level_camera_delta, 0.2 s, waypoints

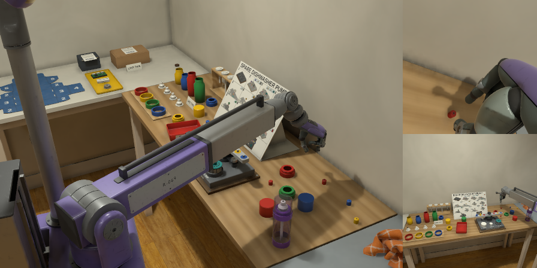R 360 875 1378, 0 100 0, 100 0 5, 11, tips 15 27 122, 15 68 123, 6 36 86, -8 31 78, -18 32 70. Base. Camera 1856, -2 50 87, 100 5 0

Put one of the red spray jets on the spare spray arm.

R535542480500497499501t501501500i500500500m500500500r500500500l500500501
